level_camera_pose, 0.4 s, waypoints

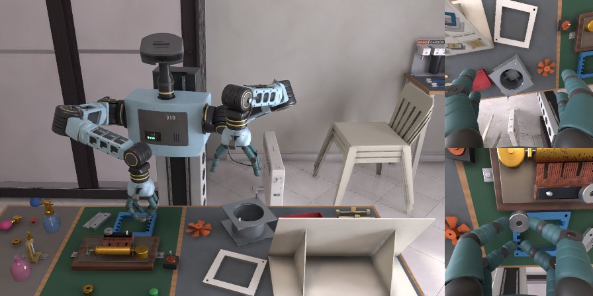R -263 823 1155, 0 100 0, -100 0 2, 22, tips 19 -19 131, 19 20 131, -19 10 128, -19 -9 128. L 42 611 1093, 0 100 0, -99 0 17, 112, tips 19 66 131, 19 -66 131, -19 -66 131, -19 66 131. Base. Camera 1733, 0 45 89, 100 0 0
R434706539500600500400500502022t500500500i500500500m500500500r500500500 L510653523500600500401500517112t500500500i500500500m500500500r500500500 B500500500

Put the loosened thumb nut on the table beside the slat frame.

R452712549500600500435500576007t500506498i500491497m500502500r500498500
